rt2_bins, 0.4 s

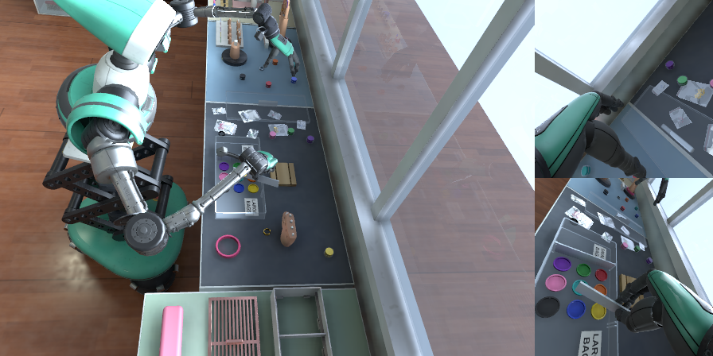R 503 -151 858, 6 1 -100, 33 94 3, 0, tips 15 40 124, 24 53 126, 7 54 125, -10 42 56, -22 42 51. L 577 346 927, 0 0 -100, -97 25 0, 96, tips 15 12 123, 21 -106 124, 4 -106 125, -13 -107 122, -28 -104 102. Base. Camera 401 -926 1827, 11 62 -78, 99 0 14

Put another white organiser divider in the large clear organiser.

0 104 112 121 127 125 182 255 128 128 128 128 128 128 128 128 128 128 128 128 128 128 128 128 128 128 128 128 128 0 128 128 128 128 128 128 128 128 128 128 128 128 128 128 128 128 128 128
